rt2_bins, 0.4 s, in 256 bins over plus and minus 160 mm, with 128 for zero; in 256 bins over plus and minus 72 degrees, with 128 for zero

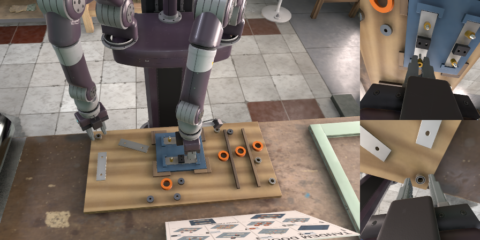R 316 -291 50, 0 0 -100, 51 -86 0, 36. L 440 34 72, 0 7 -100, -100 -1 0, 11. Base. Camera 938 -75 899, -61 8 -79, 10 100 3

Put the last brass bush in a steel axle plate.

0 128 128 128 128 128 128 157 128 126 123 128 128 128 255 128 128 128
